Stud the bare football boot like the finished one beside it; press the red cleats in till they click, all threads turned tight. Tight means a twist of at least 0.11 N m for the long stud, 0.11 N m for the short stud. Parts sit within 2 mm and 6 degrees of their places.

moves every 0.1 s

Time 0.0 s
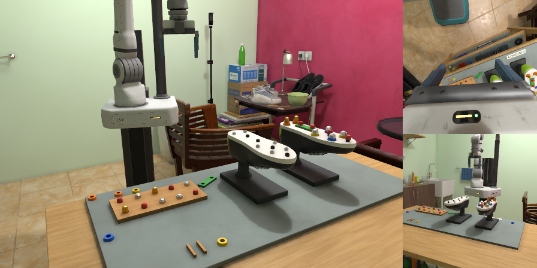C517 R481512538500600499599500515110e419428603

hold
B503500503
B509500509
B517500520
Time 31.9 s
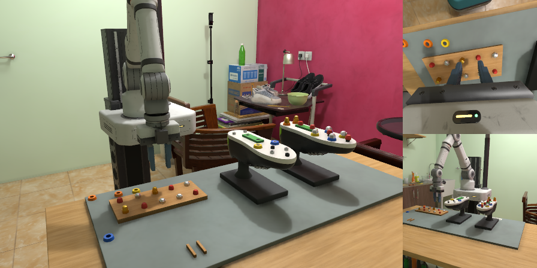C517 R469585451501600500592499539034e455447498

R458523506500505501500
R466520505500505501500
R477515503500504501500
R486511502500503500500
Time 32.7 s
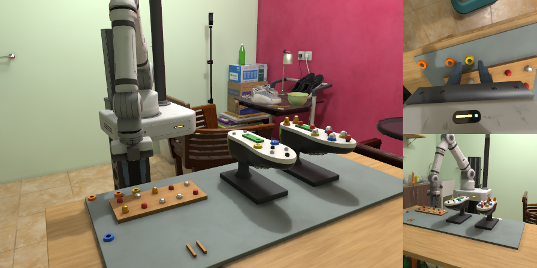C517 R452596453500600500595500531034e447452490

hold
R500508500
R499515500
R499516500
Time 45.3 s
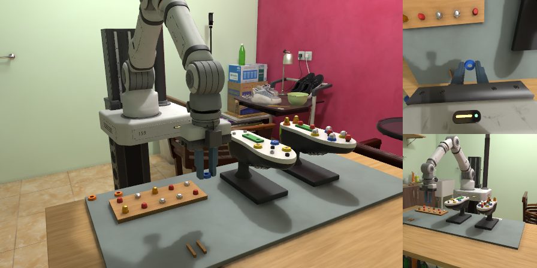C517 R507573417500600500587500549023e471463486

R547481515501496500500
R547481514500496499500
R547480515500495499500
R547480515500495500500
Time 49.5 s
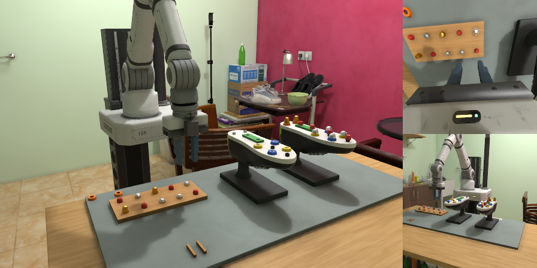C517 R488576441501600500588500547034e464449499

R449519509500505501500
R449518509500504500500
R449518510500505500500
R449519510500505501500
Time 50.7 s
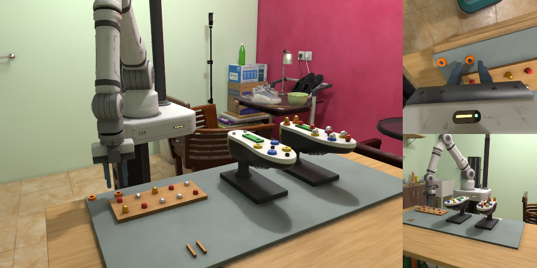C517 R440596448500600500595500531034e439453489

hold
R501500500500501500500
hold
hold
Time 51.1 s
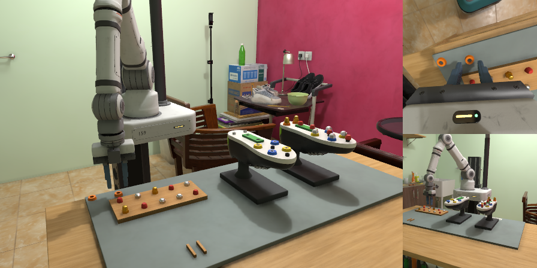C517 R440596448500600500595500530034e439453488

R499507501
R499515501
R499516500
R500512500
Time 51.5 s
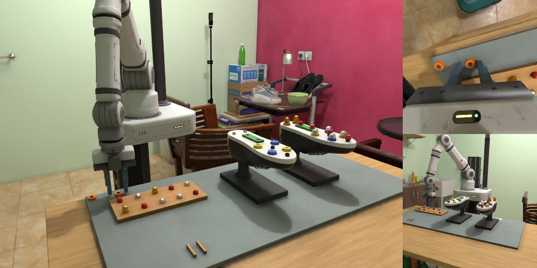C517 R440601448500600500595500531034e439456485

R500507501
R500504500
hold
R500501500
R500500500500500500466
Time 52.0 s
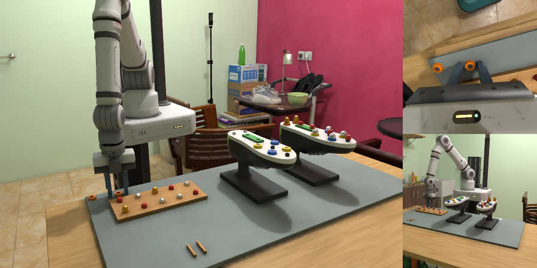C517 R440603448500600500595500531034e439458483

hold
hold
hold
hold
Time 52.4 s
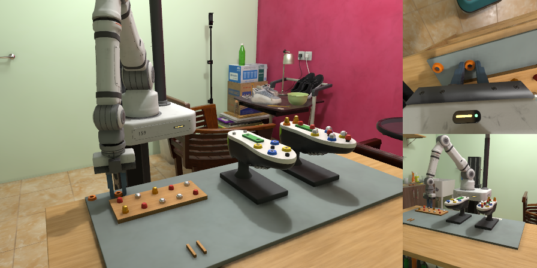C517 R440603448500600500595500531023e439458483

hold
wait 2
R500494500
R501486501
R507476502500498500500
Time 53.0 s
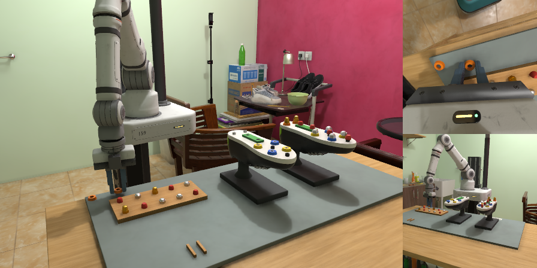C517 R440599449500600500595500531023e439456485

R516470505500497500500
R529470508500496500500
R539472510500496500500
R545476511501495500500
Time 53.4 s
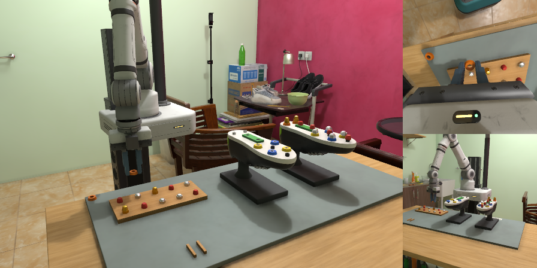C517 R454586452500600499593501537023e446447496

R547479512501495500500
R548480512500495499500
R548480512500495499500
R548481512500495499500
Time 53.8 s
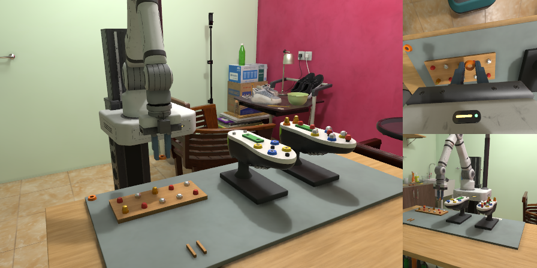C517 R474577458500600500590500544023e455442506

R549481512500495500500
R549480512501495500500
R548480512501495499500
R548481512500495499500
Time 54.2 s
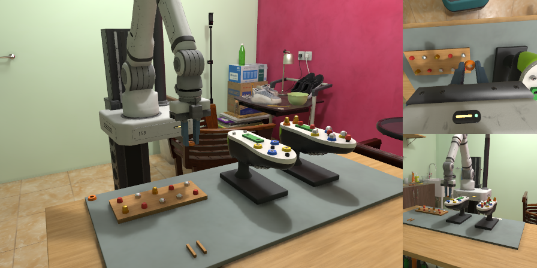C517 R496569464500600500586500550023e463439515

R548481512500495499500
R548481512501495500500
R547482512501495500500
R543487511500494499500
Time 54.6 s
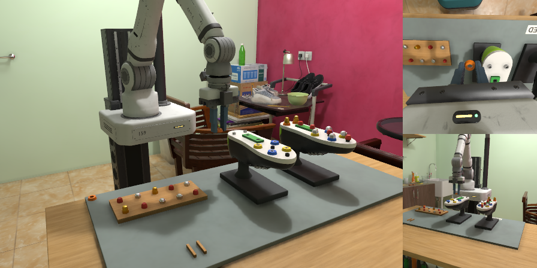C517 R516561470499600500582500557023e469439520

R537493510500495499500
R525500506500496500500
R514506503
R505506501500499499500
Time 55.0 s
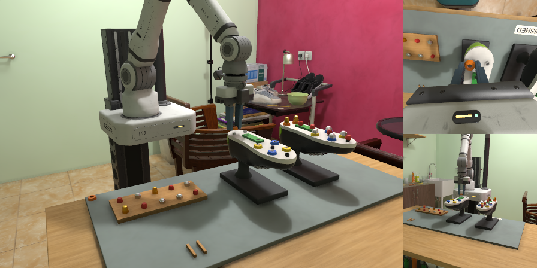C517 R526562473500600500579500561023e475441521

R501504500
hold
hold
hold
R499502501
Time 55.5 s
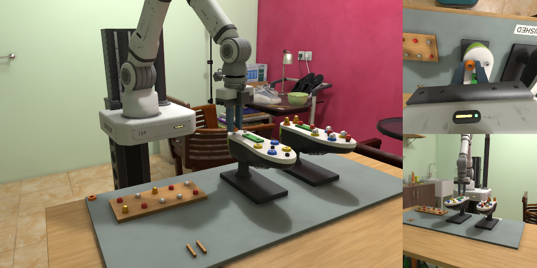C517 R526562473500600500579500561023e475441520

R499504501
R500505500
R500505500
R500505500
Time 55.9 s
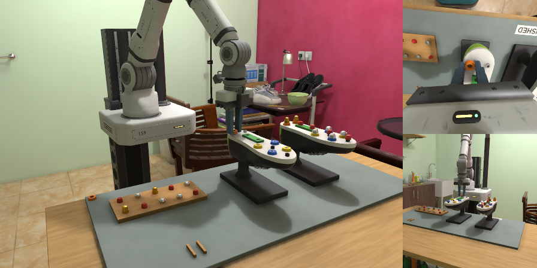C517 R526564473500600500579500561023e476442520

R500506500
hold
hold
R500501500500500500510
R500501500500500500508
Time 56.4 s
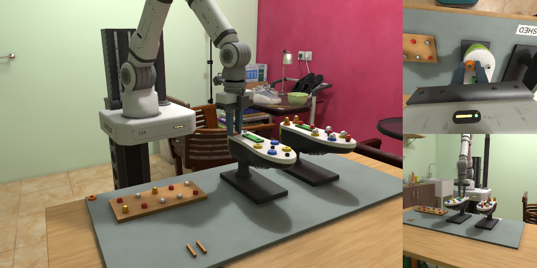C517 R526566473500600500579500561023e477442519

hold
hold
R499501500
hold
hold
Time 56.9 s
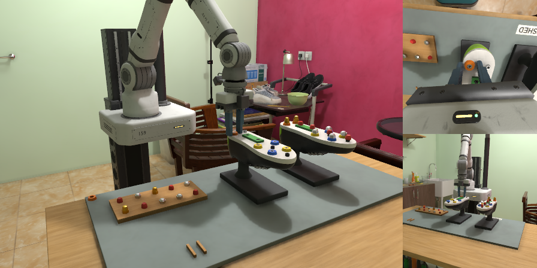C517 R526566473500600500579500561030e476442519

R499495500
R497488499
R488482497501501500500
R477482494500502500503
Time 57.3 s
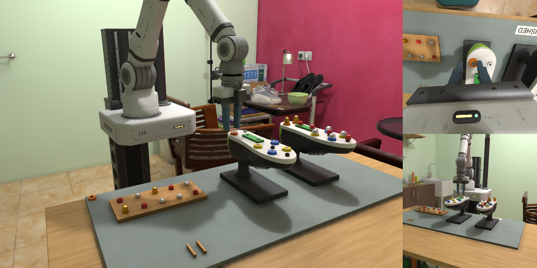C517 R522560472500600500580500560031e473441521

R463494491500503500500
R453507488500504500500
R449515487500505500500
R450518487500505501500
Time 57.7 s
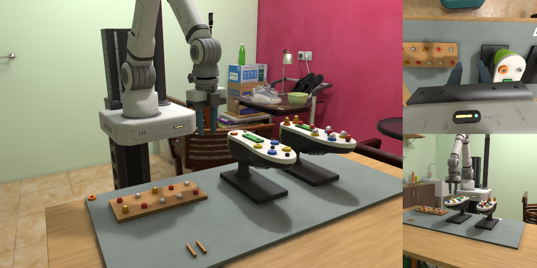C517 R502563466501600500583499555034e465438520

R450519487500505501500
R450519486500504500500
R449519486500504500500
R450518487499505501500
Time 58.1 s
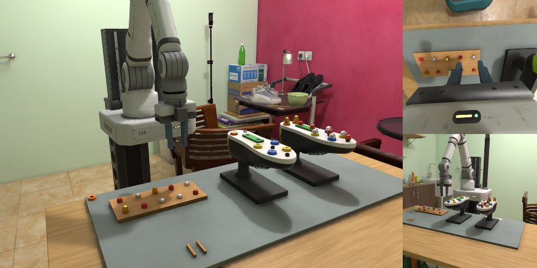C517 R480572460501600501587499550034e458439513

R450519487499505501500
R450519487500505501500
R450519487500505500500
R450518487500504500500
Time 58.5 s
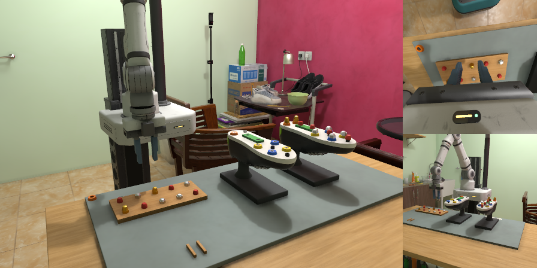C517 R459580454501600500590499543034e450442504

R450518487500504501500
R450519486500505501500
R450519486499505501500
R451518486499505501500
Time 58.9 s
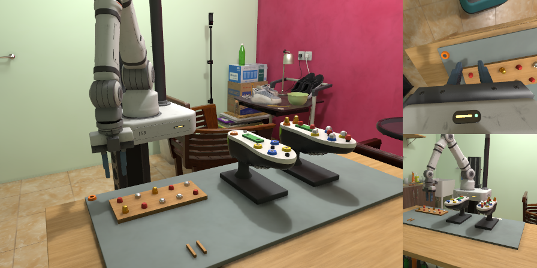C517 R437588447500600500593500537034e439448495

R457517489500505500500
R464516490500504500500
R475512493500503501500
R485509496500502501500
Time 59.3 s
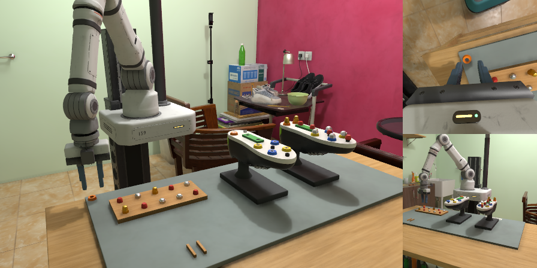C517 R423595443500600501595499531034e430454488

R494505498
R498503499
hold
hold
hold
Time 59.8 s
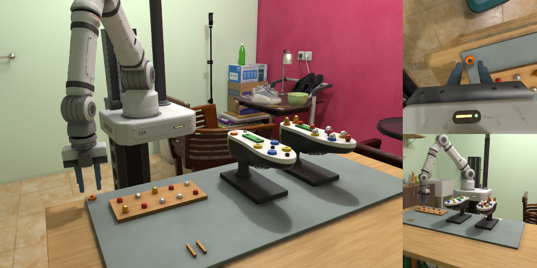C517 R422596443500600501595500531034e428455487

R500508501
R500515501
R499516500
R500511500
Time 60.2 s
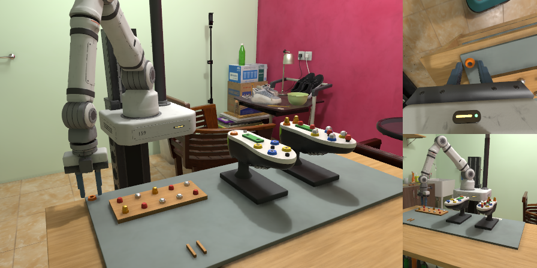C517 R422601443500600501595500531034e428458483

R500507501
R500505500
hold
hold
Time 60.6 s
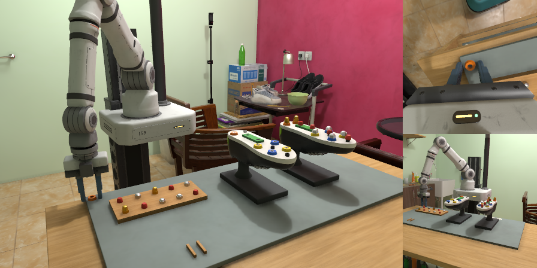C517 R422603443500600500595500531034e428460482

hold
R500500500500501500466
hold
hold
hold
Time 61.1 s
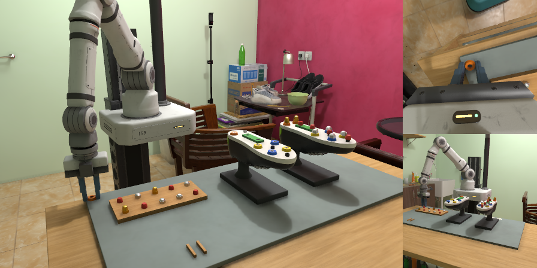C517 R422603443500600500595500530023e428460482

hold
hold
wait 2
R500494501
R503487501500499500500
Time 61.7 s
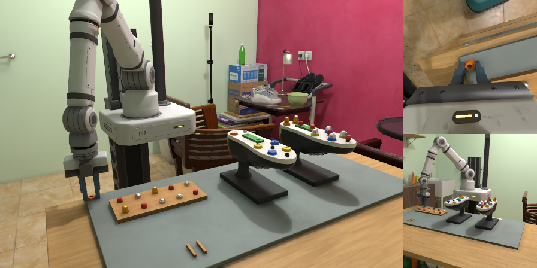C517 R422602443500600501595500530022e428459483

R513482504500497500500
R526480508500495500500
R539478510500493500500
R547477513500490500500
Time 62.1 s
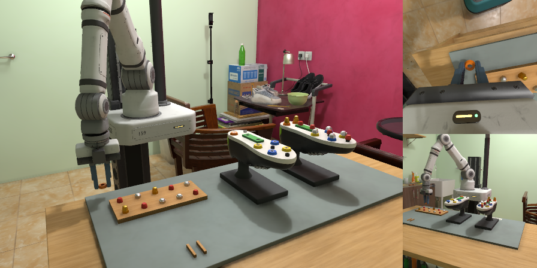C517 R432594446500600500593500537022e435452489

R550478514500489499500
R550479514500490499500
R550479514500490499500
R550479514500489500500
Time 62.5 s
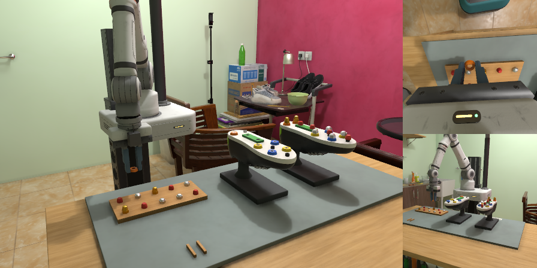C517 R454584453500600500586500551022e447445499

R550479514501489500500
R551480514501490499500
R551480514500490499500
R551479514500490499500
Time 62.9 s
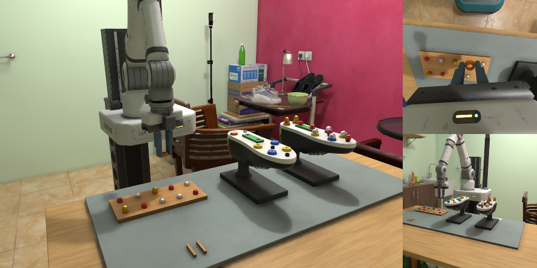C517 R476575460499600500577501564022e456440510

R551479514500489499500
R550479513501489499500
R550479513501490500500
R551479513500490500500
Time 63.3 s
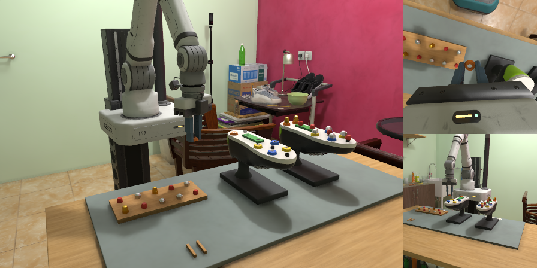C517 R498566466499600500566500575022e463438518

R551479514500489499500
R551480514500489499500
R551482514500490499500
R550486513501490499500
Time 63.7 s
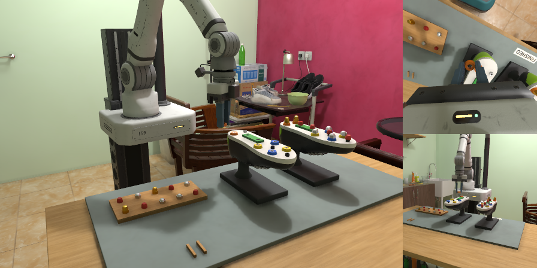C517 R520557473500600500553501585022e470438524

R543497511501490500500
R533509509500490500500
R519515505500492499500
R507514502500495499500
